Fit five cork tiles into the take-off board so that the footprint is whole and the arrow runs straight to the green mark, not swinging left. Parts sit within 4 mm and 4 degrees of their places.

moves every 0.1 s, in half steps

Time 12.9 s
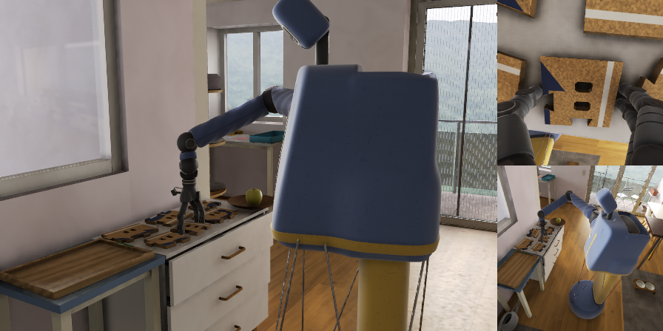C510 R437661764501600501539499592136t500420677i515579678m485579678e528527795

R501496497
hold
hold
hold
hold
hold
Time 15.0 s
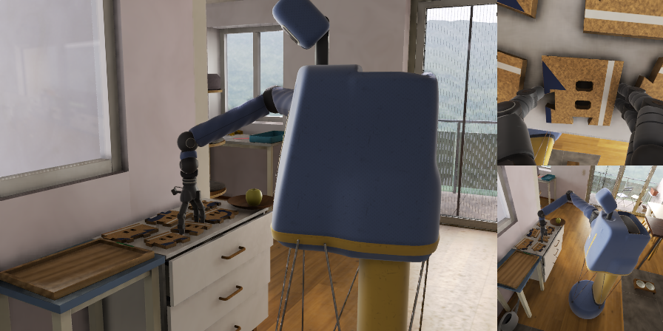C510 R438660764501600500539499592128t500425676i515576678m485576678e529527795

Rt500497500i500496500m500496500
Rt500500501i500498500m500498500
Rt500508502i500494501m500494501
Rt500517503i500491502m500491502
Rt500517502i500489502m500489502
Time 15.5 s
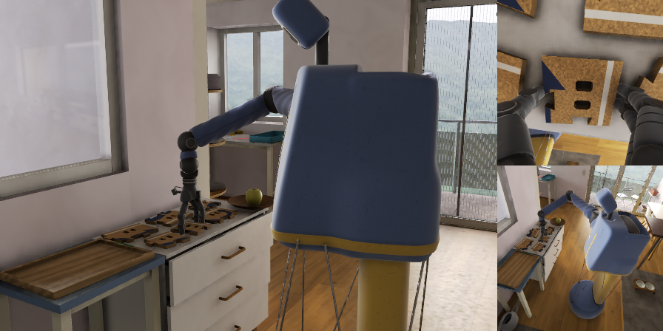C510 R438660764501600500539499592125t500426677i515574678m485574678e529527795

Rt500518502i500487502m500487502
Rt500517501
hold
Rt500516501i500486501
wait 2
R501490497
R501480497
R501468497
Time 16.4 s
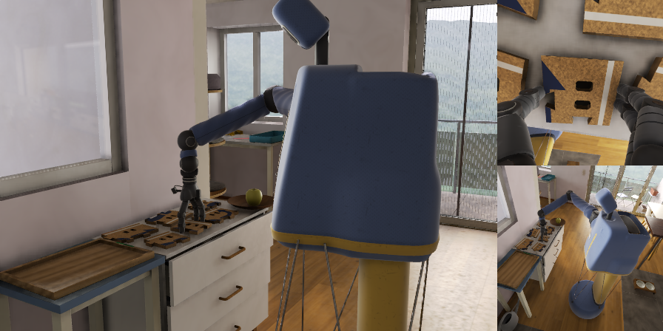C510 R438658764501600500539499592124t500426677i515573678m485573679e529526795

R501460497
R497454491500504500500
R490454478500512500500
R477458455500522500500
R462466431500536500500e446486486
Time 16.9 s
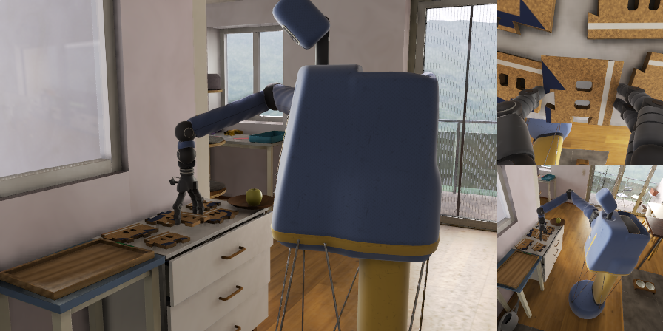C510 R434648758501600500550500587124t500426677i515573678m485573679e529523795

R448476406500550500500e421488478
R439486388500560500500e403494470
R435494377499566498500e389504460
R432494374500568500500e387508454
R431496372500570500500e387512448
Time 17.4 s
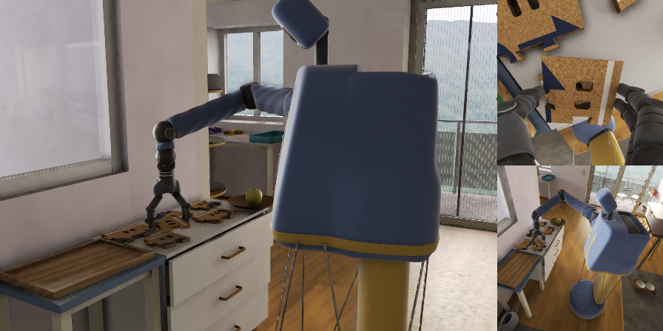C510 R418646729501600501589498546124t500426677i515573678m485573679e503522786

R434496373498570501500e392512444
R432498374498570501500e394516439
R432498374499568503500e396516432
R434502373501568502500e392496421
R433500376501568502500e397492417
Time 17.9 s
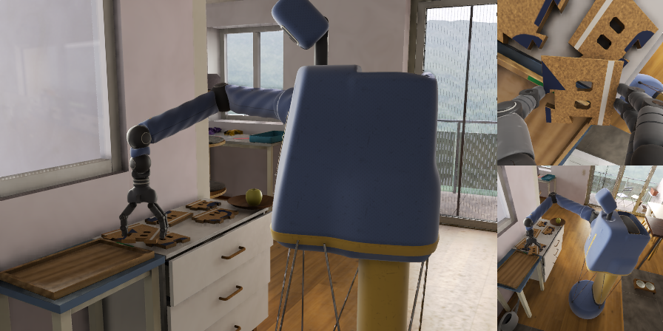C510 R400647697501600501599499486124t500426677i515573678m485573679e474523768

R435502383498564501500e408504419
R444508395498558501500e420498423
R457508420499546503500e440492437
R474506446501530502500
R484502470501516502500
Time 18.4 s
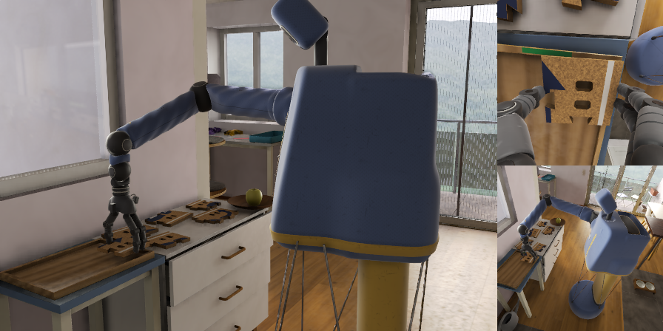C510 R388650676501600500585499447124t500426677i515573678m485573679e455522750

R495500487498506501500
R500500496498502501500
hold
R501498497
hold
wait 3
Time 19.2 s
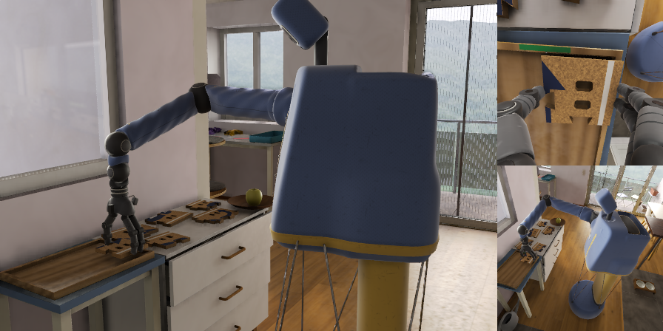C510 R387650675501600499584499445124t500426677i515573678m485573679e454523749

hold
R502498499
R501502502
R501506504
R501508504499500503500
R501508504
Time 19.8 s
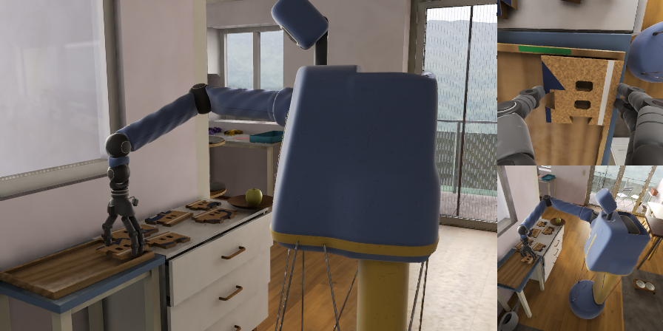C510 R387652676500600499584499445124t500426677i515573678m485573679e454524750

R501506502
R499504498
R501504497
R501504497
R501502497
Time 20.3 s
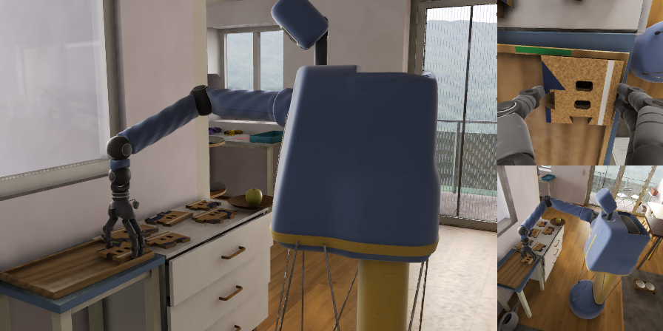C510 R387654676500600499584500445124t500426677i515573678m485573679e455525750

hold
Rt500516501i500485502
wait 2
Rt500508501i500493501m500493501
Rt500500501i500500501m500500501
Rt500499500i500502500m500502500
R502498499t500498500i500503500m500503500
Rt500497500i500504500m500504500
hold
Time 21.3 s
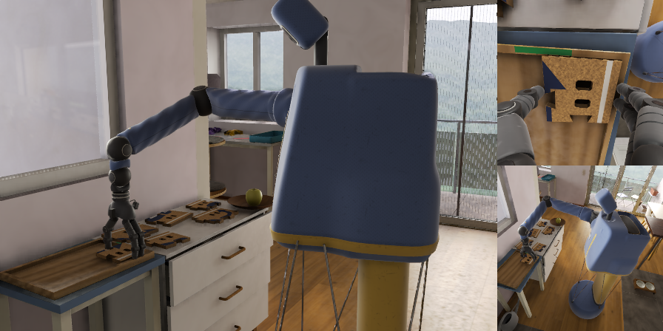C510 R387655676500600499584500445130t500423677i515576678m485576679e455526750

Rm500503500
Ri500502499
Rm500502499
Ri500502499
Ri500501500
Rm500501500
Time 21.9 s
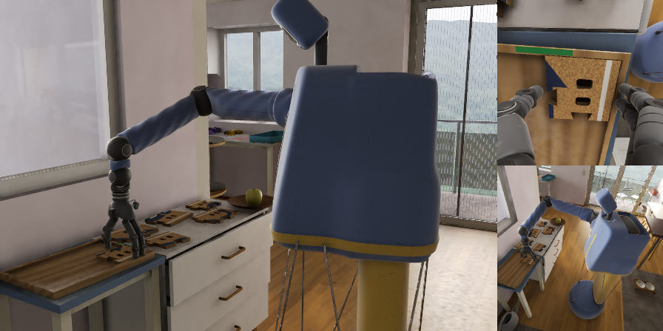C510 R387655676500600499584500445135t500421677i515579678m485579678e455526750

Ri500499500
R501492497
R501486497m500499500
R504480505500502500500t500499500
R509478518500508500500
R518476542500522500500
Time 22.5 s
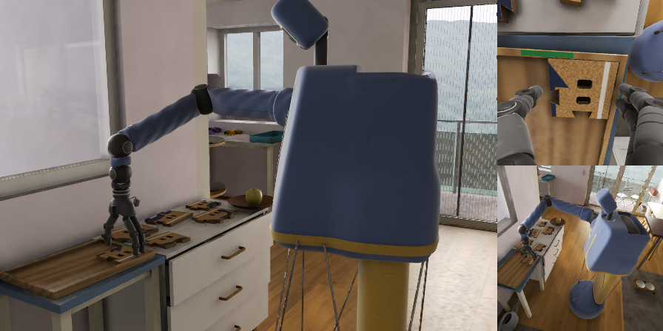C510 R388652678500600499583500444135t500420677i515578678m485578679e456524752

R526480569500536500500e548496550
R534486596500548500500e563498562
R541490617502556499500e578504573
R543494627501560497500e585510573
R542496631499564498500e590514571
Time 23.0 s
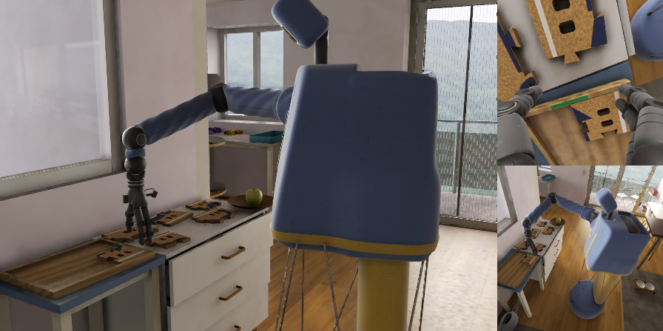C510 R395648700499600499556500417135t500420677i515578678m485578679e474523768

R546500635499566498500e593516566
R543496633502564499500e587508557
R544498635502566499500e590510554
R542496631502566499500e586510547
R546498635502566499500e584512542
